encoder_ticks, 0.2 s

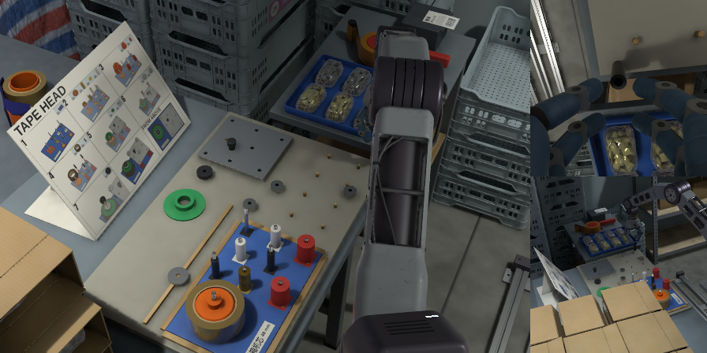R joints 71 51 69 0 59 -66, 540 -664 93, 1 -1 -100, 100 -8 1, 25, tips 18 -21 147, 18 21 147, -18 20 146, -18 -21 147. Torso joints 334. Base. Camera 232 489 1169, 32 -61 -72, -89 -46 0
2852,2632,2831,2051,2723,1295,25,18,-21,147,18,21,147,-18,20,146,-18,-21,147,334,0,0,2048

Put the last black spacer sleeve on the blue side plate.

2852,2646,2837,2051,2703,1295,25,18,-21,147,18,20,147,-18,20,146,-18,-21,147,334,0,0,2048
